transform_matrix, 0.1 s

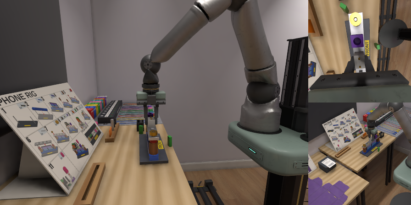R 501 -3 917, 0 0 -100, -100 0 0, 27. Base. Camera 548 654 1129, -9 -98 -20, -100 9 -1
matrix: 0.002 -1.000 0.003 0.501 -1.000 -0.002 0.003 -0.003 -0.003 -0.003 -1.000 0.917; gripper: 0.027
base: 0.000 0.000 0.000

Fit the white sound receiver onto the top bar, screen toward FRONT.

matrix: 0.002 -1.000 0.004 0.501 -1.000 -0.002 0.003 -0.003 -0.003 -0.004 -1.000 0.917; gripper: 0.042
